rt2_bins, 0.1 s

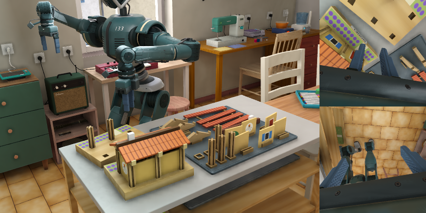R 350 -225 355, 0 0 -100, 0 -100 0, 110. L 439 434 222, 0 0 -100, -95 -33 0, 31. Base. Camera 1275 1344 718, -69 -62 -38, -65 76 -4

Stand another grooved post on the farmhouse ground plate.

0 128 128 128 128 128 128 0 121 146 127 128 128 141 182 128 128 128
